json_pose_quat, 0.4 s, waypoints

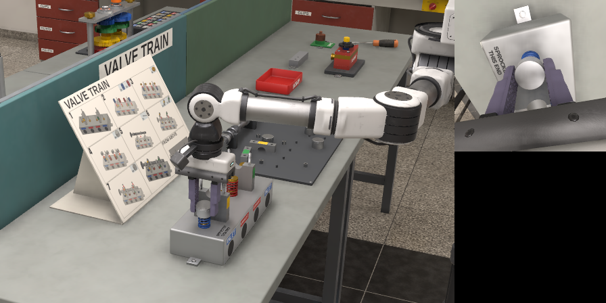R 631 472 963, 0 0 -100, 100 -3 0, 32. Base. Camera 146 1753 1671, 30 -87 -39, -94 -34 3
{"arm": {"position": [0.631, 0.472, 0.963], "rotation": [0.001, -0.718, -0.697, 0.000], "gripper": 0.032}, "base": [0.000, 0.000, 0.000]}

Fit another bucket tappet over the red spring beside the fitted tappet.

{"arm": {"rotation": [-0.003, -0.718, -0.697, 0.000], "gripper": 0.042}}
